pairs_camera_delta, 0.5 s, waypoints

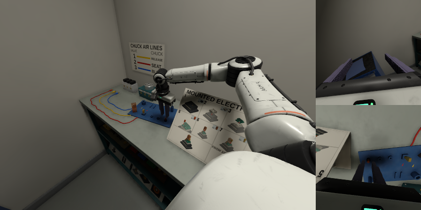R 44 58 666, 11 74 66, -77 -36 53, 27. L -585 125 -123, -78 -9 61, 62 -11 78, 128. Base. Head -42 34. Camera 1375, 0 -83 -56

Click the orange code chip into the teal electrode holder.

R: position x=+2 y=+29 z=+25 rotation rx=+0.0 ry=+0.0 rz=-0.1 | base forward=+0 left=+0 turn_left=+0.0 | head pan=+0.1 tilt=+0.0
